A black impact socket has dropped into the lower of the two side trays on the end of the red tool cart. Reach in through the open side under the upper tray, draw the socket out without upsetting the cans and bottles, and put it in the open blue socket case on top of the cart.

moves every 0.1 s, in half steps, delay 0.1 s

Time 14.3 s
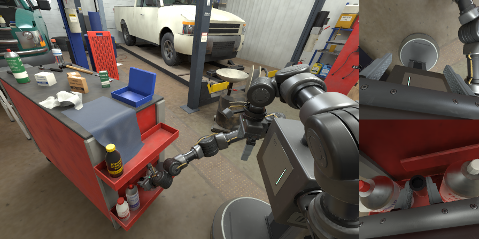C533 R455714403435565540553500585029e550654421 L563599359500600500518500598110e567534294

R500454500e500454500 L502454499e500454500
R502456499e500454500 L502456499e498454501
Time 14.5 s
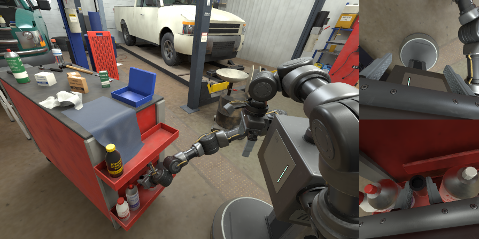C533 R455710403435565540553500585029e550650421 L563594359500600500518500598110e567530294

R500460500e499454498 L502460499e494458500
R500468500e502458493 L500470500e489462499
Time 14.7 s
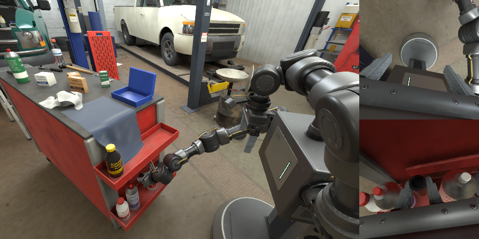C533 R455705403435565540553500585029e550646421 L563590359500600500518500598110e567525294

R500480500e503474495 L500482500e491476499
Re501490497
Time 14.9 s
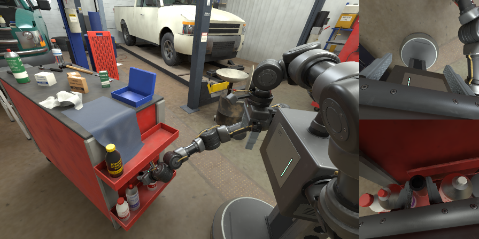C533 R455702403435565540553500585029e551641421 L563587359500600500519500598110e566522294

hold
hold
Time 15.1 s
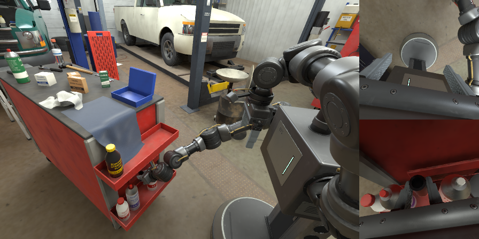C533 R455701403435565540553500585029e551640420 L563586359500600500518500598110e565520294

hold
hold
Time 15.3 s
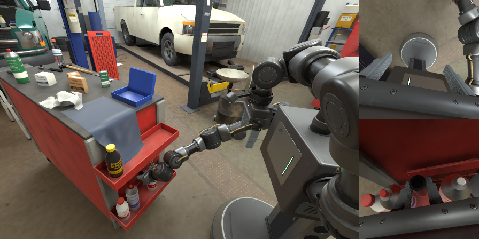C533 R455701403435565540553500585029e551640420 L563586359500600500518500598110e565520294

R529490480501498502500
R560482458503496501500
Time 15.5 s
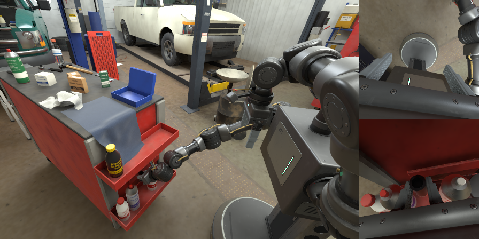C533 R455701403435565540553500585029e551640420 L563586359500600500518500598110e565520294

R589470443504488505500
R597460441507480508500
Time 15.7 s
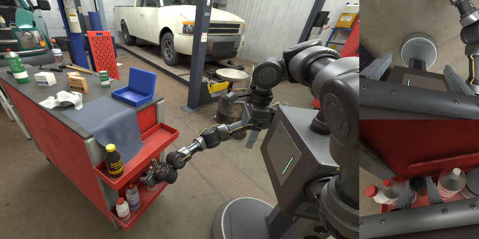C533 R462699398434564539551500586029e552643425 L563586359500600500518500598110e565520294

R594444446512464513500
R581432456517450516500
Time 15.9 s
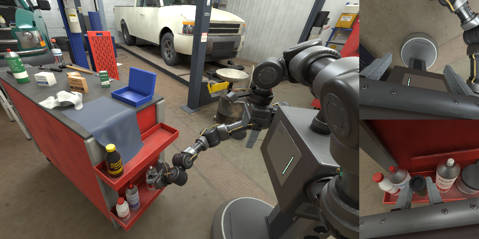C533 R472695392429561535544500590029e554647432 L563586359500600500518500598110e565520294

R566424471520440517500
R555420481524436516500e483436593
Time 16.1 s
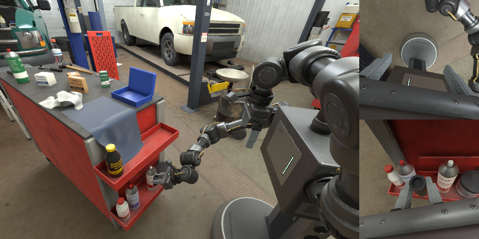C533 R479688388420554525527496596029e555648439 L563586359500600500518500598110e565520294

R547414490526434515500
R543408497529432512500
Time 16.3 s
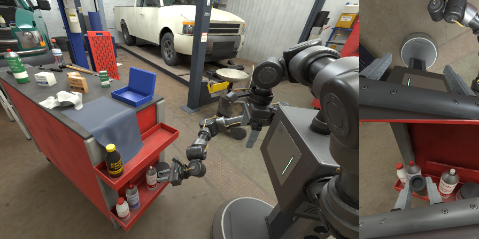C533 R484680386413548510505489599029e554643449 L563586359500600500518500598110e565520294

R540404506531434507500
R538396513535434504500e503364589
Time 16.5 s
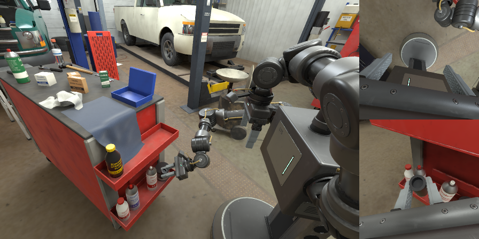C533 R489671386411544495484479596029e551631458 L563586359500600500518500598110e565520294

R536390520540434500500e514362586
R532384528544434499500e528358583
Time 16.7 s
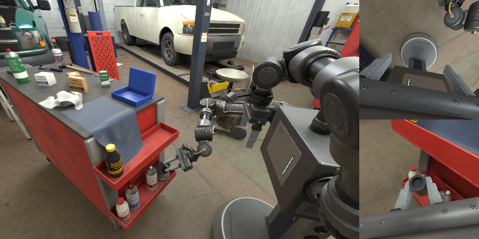C533 R492661387413545480463468587029e551619467 L563586359500600500518500598110e565520294

R524382537547438498500
R517380547551444497500
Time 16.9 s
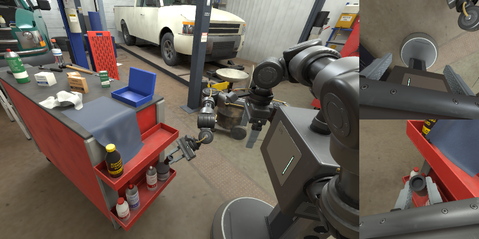C533 R495650390419549469446456571029e554605475 L563586359500600500518500598110e565520294

R506384559555450495500
R494386567558454497500
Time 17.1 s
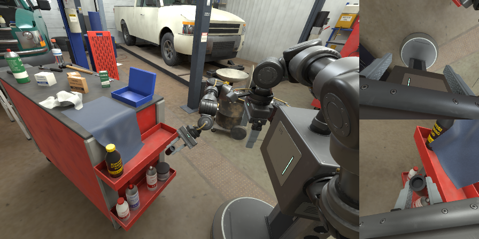C533 R497638395426556464434446551029e558592481 L563586359500600500518500598110e565520294

R481392575558460497500e543386510
R472394578558464499500e537390493
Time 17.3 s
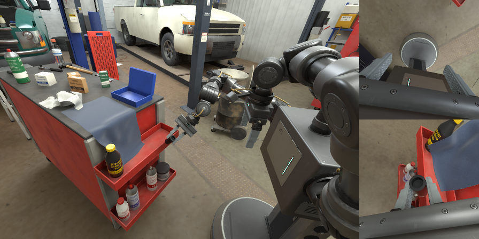C533 R496628402432564465427438529029e562581484 L563586359500600500518500598110e565520294

R462398579561468500500
R453402577561468502500
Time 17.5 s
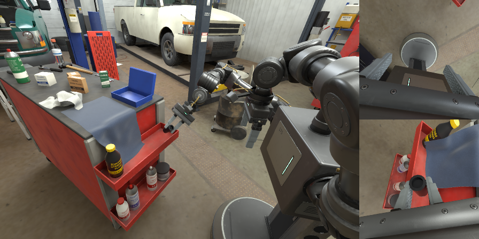C533 R493618410436571470424435507029e566570484 L563586359500600500518500598110e565520294

R442406577561470502500
R434408577562472504500
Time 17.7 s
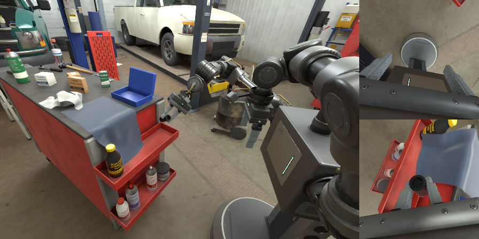C533 R488608417439576479425436485029e568561481 L563586359500600500518500598110e565520294

R425410576563472506500
R419416577567472506500
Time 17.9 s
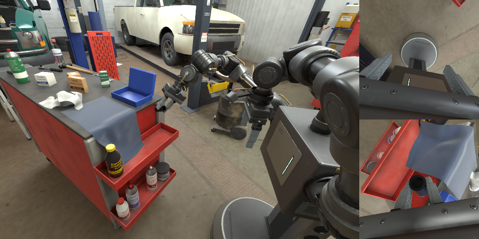C533 R479597427440579491429442460029e569550470 L563586359500600500518500598110e565520294

R414430579569474506500e483454390
R410444582571474505500e475472386
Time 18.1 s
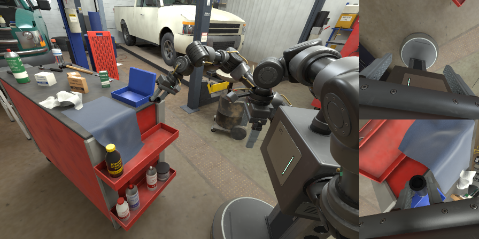C533 R473592433439580500433449446029e568548465 L563586359500600500518500598110e565520294

R410470580570474503500
R411494578568476502500
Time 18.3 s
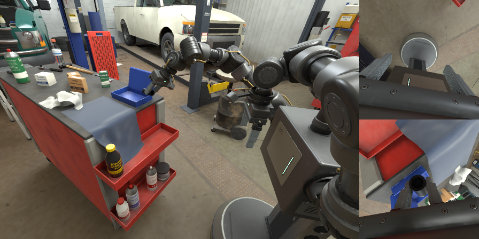C533 R465587441438577513439463430029e566544454 L563586359500600500518500598110e565520294

R421512569561480500500
R435516554548484500500e452562440
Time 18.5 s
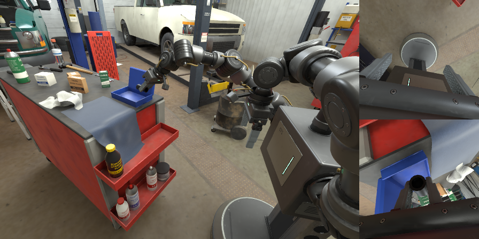C533 R455587450436572527447484417029e559549440 L563586359500600500518500598110e565520294

R461510531530490501500e467548466
R483506514e484526488
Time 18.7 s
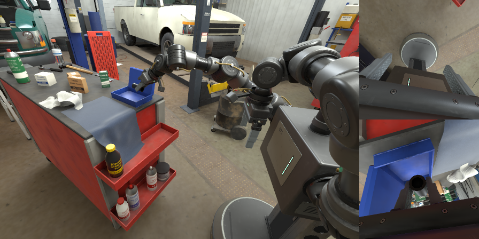C533 R451588453436570531450493414029e556552438 L563586359500600500518500598110e565520294

Re497506499
hold
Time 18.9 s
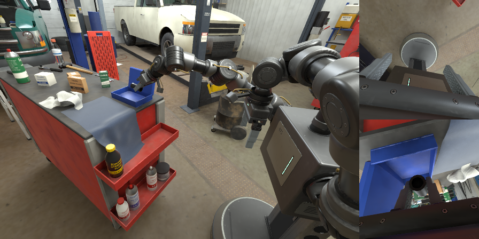C533 R450588454435568533451495413029e555555436 L563586359500600500518500598110e565520294

hold
R499500498
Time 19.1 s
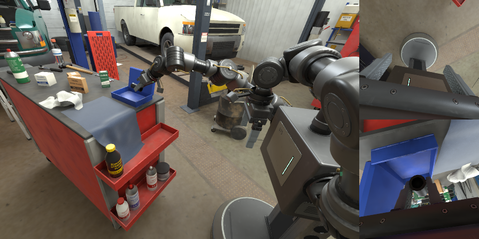C533 R450588454435568533451495413029e555556436 L563586359500600500518500598110e565520294

hold
R500502500
R494522506
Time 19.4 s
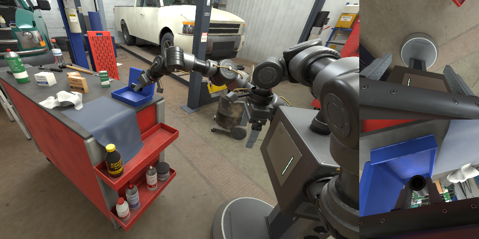C533 R449589454435568533451495413029e555556436 L563586359500600500518500598110e565520294

R485544511
R481556514503500501500
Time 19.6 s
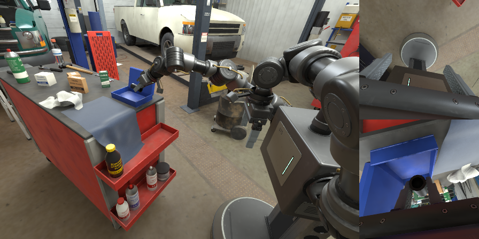C533 R449590454435568533451495413029e554556437 L563586359500600500518500598110e565520294

R483554514
R488544510
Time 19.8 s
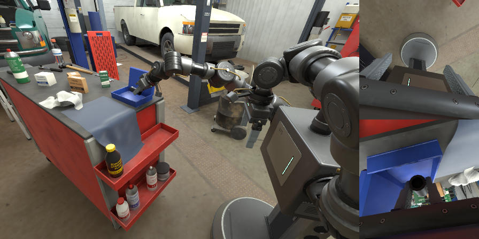C533 R447597456435568534451496413029e552560439 L563586359500600500518500598110e565520294

R491536505
R495530504
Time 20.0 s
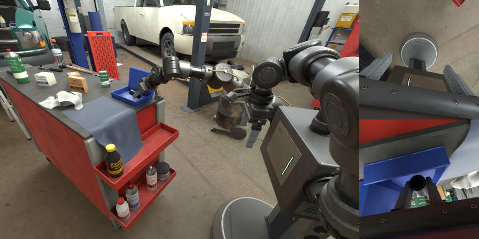C533 R446601456435568534451495413029e552561440 L563586359500600500518500598110e565520294

R494524502
R499514503
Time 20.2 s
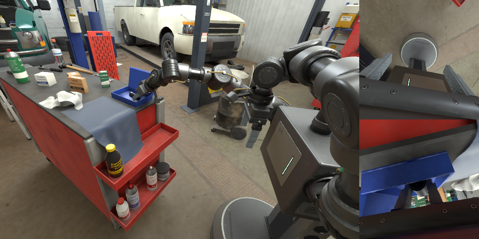C533 R445605457435568534451495413029e551564441 L563586359500600500518500598110e565520294

hold
hold
